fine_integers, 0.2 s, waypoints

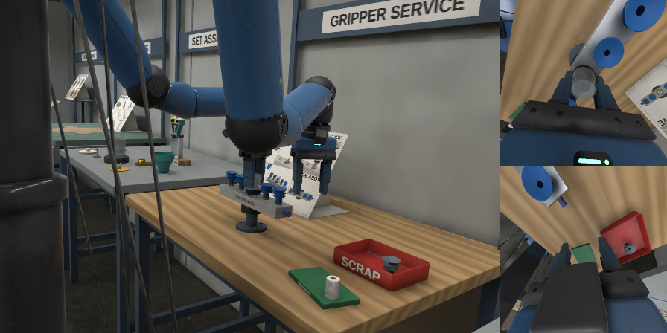R 492 -167 168, 0 0 -100, 69 -72 0, 54. L 578 45 137, 0 0 -100, 100 2 0, 41. Base. Camera -384 -557 387, 83 53 -18, 55 -84 5
49161,-16676,16808,29140,11711,-26,5415,57761,4451,13656,21943,22471,-46,4126,0,0,0

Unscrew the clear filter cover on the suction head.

49156,-16675,16807,29139,11711,-26,5415,57785,4453,13701,16099,26958,-50,3028,4,1,3
